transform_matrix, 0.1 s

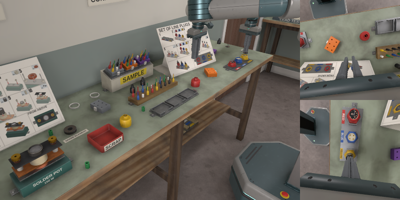R 482 -215 74, 0 0 -100, 100 -6 0, 1. L 590 237 127, 0 0 -100, 0 100 0, 16. Base. Camera -173 1404 651, 60 -62 -52, -72 -70 0
right matrix: 0.058 0.998 -0.003 0.482 0.998 -0.058 -0.002 -0.215 -0.003 -0.002 -1.000 0.074; gripper: 0.001
left matrix: -1.000 0.002 0.004 0.590 0.002 1.000 0.000 0.237 -0.004 0.000 -1.000 0.127; gripper: 0.016
base: 0.000 0.000 0.000

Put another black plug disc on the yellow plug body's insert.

right matrix: 0.009 1.000 -0.003 0.483 1.000 -0.009 -0.002 -0.212 -0.002 -0.003 -1.000 0.074; gripper: 0.000
left matrix: -1.000 0.002 0.004 0.590 0.002 1.000 0.001 0.237 -0.004 0.001 -1.000 0.127
